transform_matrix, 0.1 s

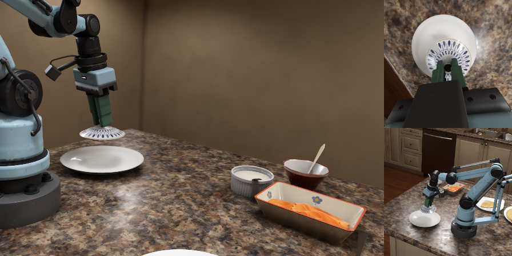R 153 189 121, 18 11 -98, 55 -83 1, 16. Camera 150 -626 309, 26 94 -24, 97 -24 8
matrix: 0.812 0.555 0.181 0.153 0.543 -0.832 0.113 0.189 0.213 0.006 -0.977 0.121; gripper: 0.016

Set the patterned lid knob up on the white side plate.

matrix: 0.813 0.555 0.176 0.146 0.544 -0.832 0.113 0.192 0.209 0.004 -0.978 0.098; gripper: 0.000
